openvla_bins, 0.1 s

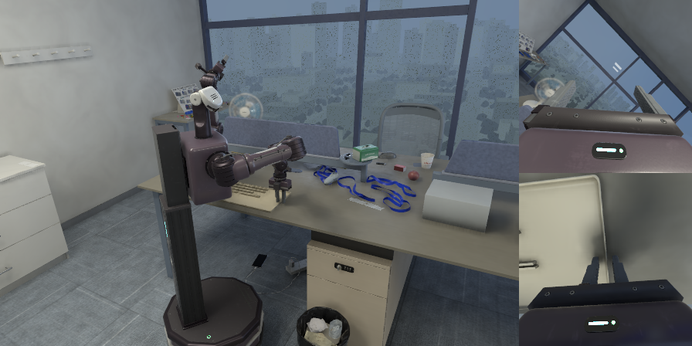R 112 144 1883, 5 92 38, 86 15 -48, 24. L -212 -584 1931, 19 -64 74, 63 -50 -59, 110. Base. Camera 1179, -5 -92 -38

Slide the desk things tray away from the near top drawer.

128 128 128 128 128 128 55 128 128 128 128 128 128 255 128 128 128
